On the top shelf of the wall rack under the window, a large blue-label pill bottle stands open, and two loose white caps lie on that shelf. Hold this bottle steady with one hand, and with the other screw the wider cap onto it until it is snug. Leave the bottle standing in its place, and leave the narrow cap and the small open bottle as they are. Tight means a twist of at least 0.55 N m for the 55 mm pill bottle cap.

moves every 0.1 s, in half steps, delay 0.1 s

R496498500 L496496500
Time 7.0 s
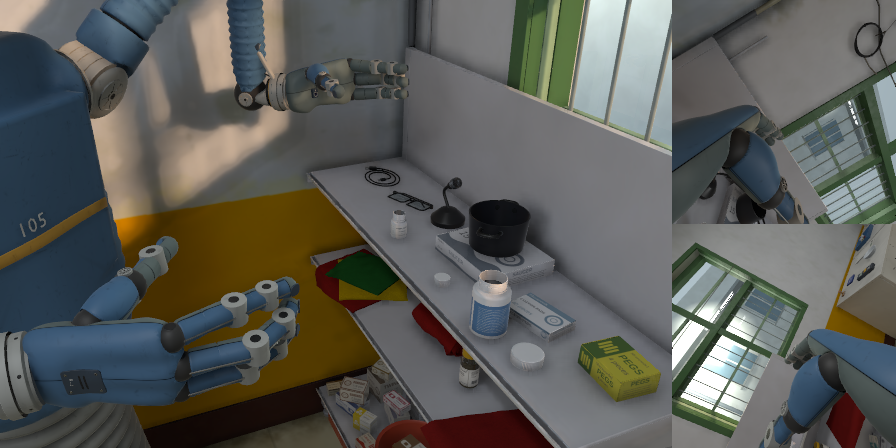C527 R467595404553491584585506447154t526483696i537667699m507668700r478668694e351521325 L520586588562491422422504438154t526517696i537333699m507332700r478331694e444498602

hold
Li502500500m501500500r500517502
Li503500500m502500500r500566490
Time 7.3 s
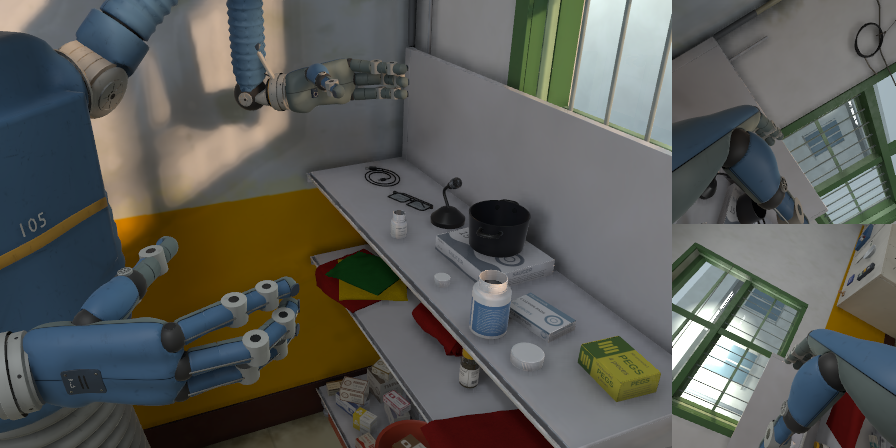C527 R467595404553492584585506447154t526483696i537667699m507668700r478668694e351521325 L520586588562491422422504438154t526517696i537333699m507332700r478331694e444498602

Li504500500m503500500r502593454
Lm503500500r504578417
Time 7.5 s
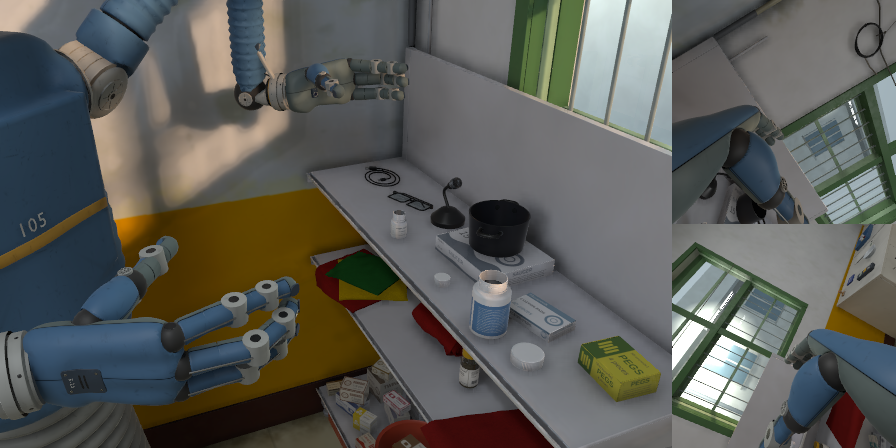C527 R467595404553492584585506447154t526483696i537667699m507668700r478668694e351521325 L520586588562491422422504438154t526517696i539333699m508332700r478359695e444498602

R496496498 Lr504535427
hold
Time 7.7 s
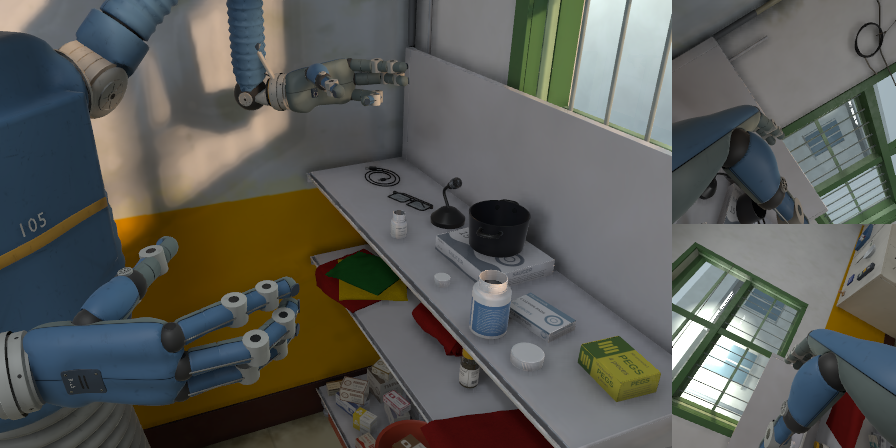C527 R467595404553492584585506447154t526483696i537667699m507668700r478668694e351521325 L520586588562491422422504438154t526517696i541333699m510332700r480429646e444498602

hold
hold
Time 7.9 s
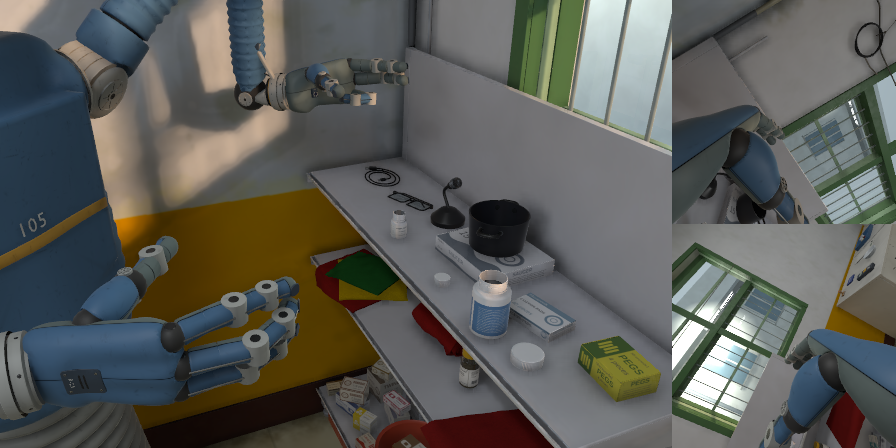C527 R467595404553492584585506447154t526483696i537667699m507668700r478668694e351521325 L520586588562491422422504438154t526518696i541333699m511332700r482435609e444498602

Lr500500499
Ri501500500m501500500r500484502
Ri503500500m502500500r500434490
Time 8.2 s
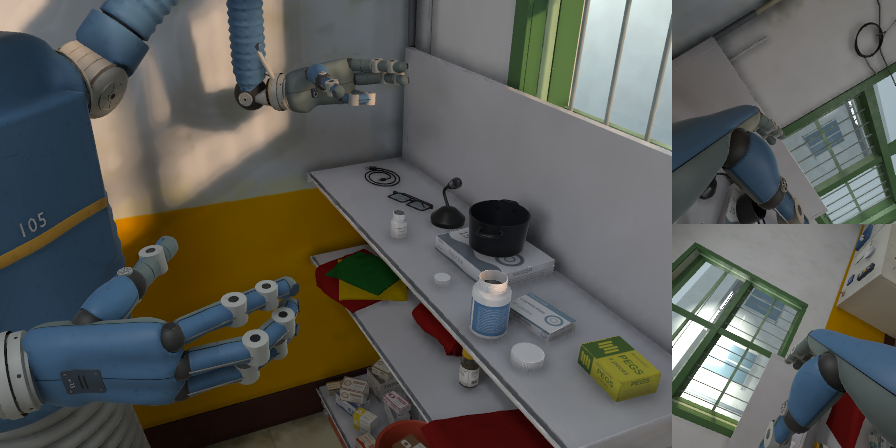C527 R467595404553492584585506447154t526483696i537667699m507668700r478668694e351521325 L520586588562491422422504438154t526518696i541333699m511332700r482435607e444498602

Ri504500500m503500500r502407454
Rm503500500r504422417
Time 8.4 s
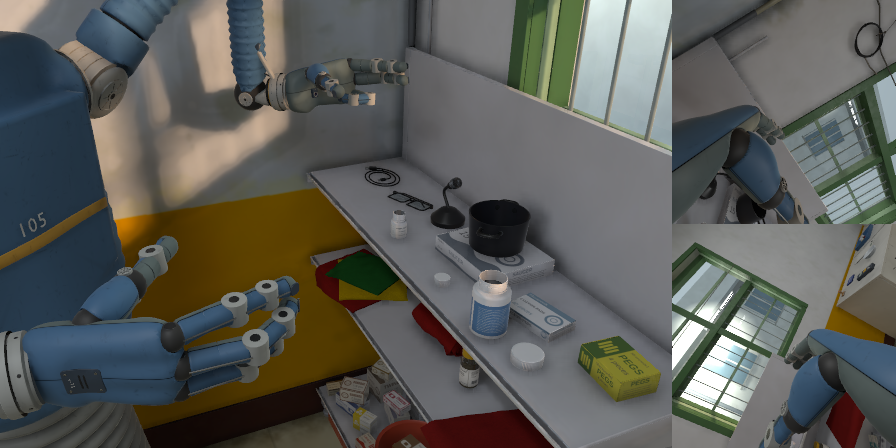C527 R467595404553492584585506447154t526483696i538667699m508668700r478642695e351521325 L520586588562491422422504438154t526518696i541333699m511332700r482435607e444498602

Rr504465427
hold
